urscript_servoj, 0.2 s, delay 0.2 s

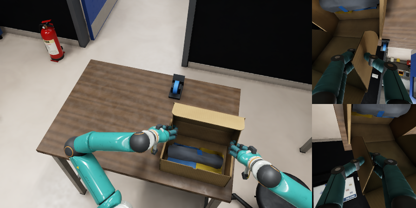R joints 151 93 -59 127 -81 80 154, 473 -156 251, 72 35 -60, -29 94 19, 0, tips 0 -7 144, 12 10 147, -12 8 146. L joints 149 85 -56 126 -85 82 159, 478 120 252, 72 -35 -60, 30 93 -19, 0, tips 0 8 144, 12 -10 147, -12 -7 146. Torso joints 251. Base. Camera -82 41 1184, 58 15 -80, 27 -96 1
servoj([2.6417, 1.6253, -1.0229, 2.2112, -1.4151, 1.3947, 2.6836]) # right
rq_move(255) # right
set_thumb([0.000, -0.007, 0.144]) # right
set_index([0.012, 0.010, 0.147]) # right
set_middle([-0.012, 0.008, 0.146]) # right
servoj([2.6063, 1.4876, -0.9733, 2.1960, -1.4910, 1.4392, 2.7791]) # left
rq_move(255) # left
set_thumb([0.000, 0.008, 0.144]) # left
set_index([0.012, -0.010, 0.147]) # left
set_middle([-0.012, -0.007, 0.146]) # left
set_torso([0.251])
set_base([0.000, 0.000, 0.0000])

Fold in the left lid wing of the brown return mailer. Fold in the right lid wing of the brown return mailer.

servoj([2.6263, 1.6443, -1.0198, 2.2406, -1.4029, 1.3784, 2.6889]) # right
set_thumb([0.000, 0.000, 0.142]) # right
set_index([0.012, -0.003, 0.141]) # right
set_middle([-0.012, 0.000, 0.143]) # right
servoj([2.5914, 1.5044, -0.9680, 2.2283, -1.4790, 1.4256, 2.7907]) # left
set_thumb([0.000, -0.001, 0.141]) # left
set_index([0.012, 0.004, 0.140]) # left
set_middle([-0.012, -0.001, 0.143]) # left
set_base([0.000, 0.000, 0.0001])
